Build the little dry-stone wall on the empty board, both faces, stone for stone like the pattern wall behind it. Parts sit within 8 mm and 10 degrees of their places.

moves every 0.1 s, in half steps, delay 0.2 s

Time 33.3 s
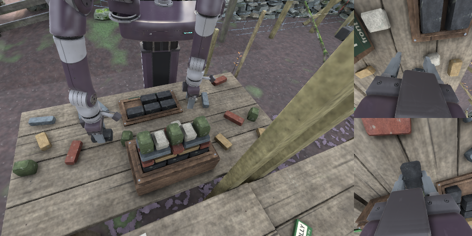C553 R432666349500600499480501598045e436542370 L532663394500600500498500600061e533537405

R528484607503490500500 L610504485500534500500e590510510
R539484604503490500500 L610504487500534500500e587512510
R546488599503492500500 L611506486500534500500e584514510
R550490597500492500500 L611508489498534499500
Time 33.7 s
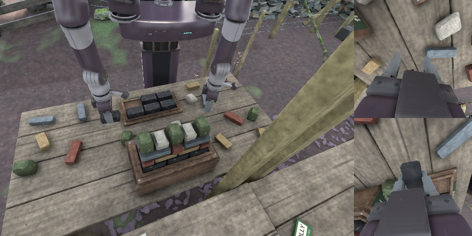C553 R438663371500600499472500596045e439536373 L556664391499600500524500597061e553539406

R553492594500490500500 L610510487498534499500
R548498585501490498500 L597514490498532499500
R540504573501492498500 L585514492500526497500
R529508555 L562514493500520497500
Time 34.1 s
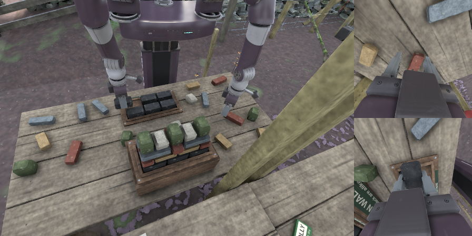C553 R449662391500600499466500594045e450537374 L579666388499600500547501588061e569543408

R519510538500496500500 L541512496498514499500
R510506519 L520506499
Re505508486 L506502502501502498500
hold
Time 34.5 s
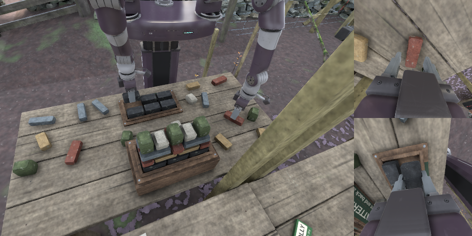C553 R454664399500600499463500593045e458542374 L589669387499600500556501583061e575547410

hold
hold
L499498502
R499498502
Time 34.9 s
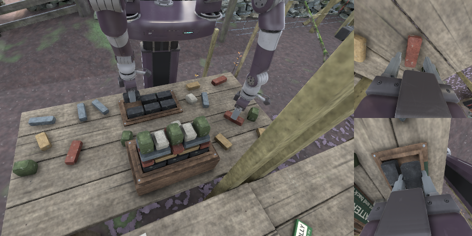C553 R454664399500600500463500593045e458543373 L589669387500600500556500583061e575547409

R497498500 L496498502
hold
hold
hold
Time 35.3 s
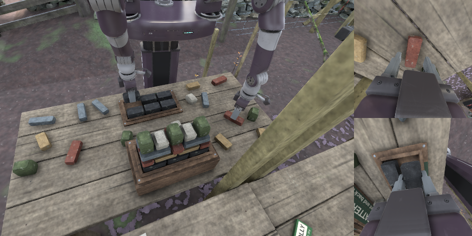C553 R454664399500600500463500593045e457543373 L588669387500600500556500583061e575547409

R500518500 L500516503
R500536500 L499532502
R500538500 L499536502
R500532503e499540489 L500532500
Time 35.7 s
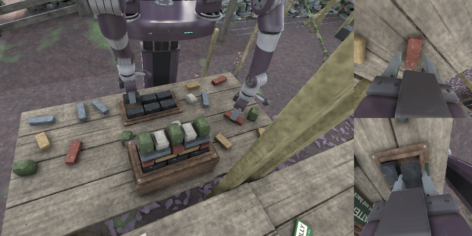C553 R454669399500600500463500593045e457548372 L588673387500600501556500583061e575551409

R500524503 L499524502
R500514503500500500500 L499514502
R500504503 L500506503
R499500502
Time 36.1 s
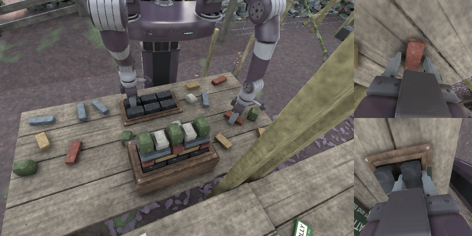C553 R454675399500600500463500593045e458554371 L588679387500600501556500583061e575556408

hold
R499500502500500500510 L499498502500500500468
R499500502500500500506
hold
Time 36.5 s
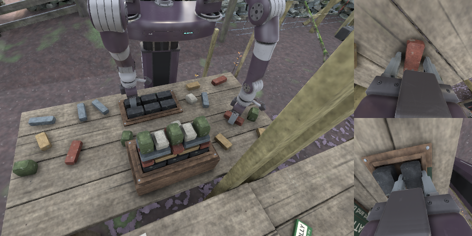C553 R454675399500600500463500593047e457555371 L588679387500600500556500583044e576556408

R499498502
R499494502 L499496502
R499480502 L496482502
R497462500 L489468504498502499500
